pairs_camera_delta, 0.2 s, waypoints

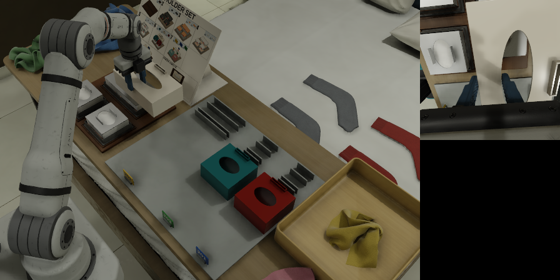R -243 -188 1440, 0 65 76, 75 -50 44, 40. Camera 1145, 0 -65 -76

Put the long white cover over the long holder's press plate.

position x=-66 y=-49 z=+51 rotation rx=-0.2 ry=-0.2 rz=-0.1 grip=-11
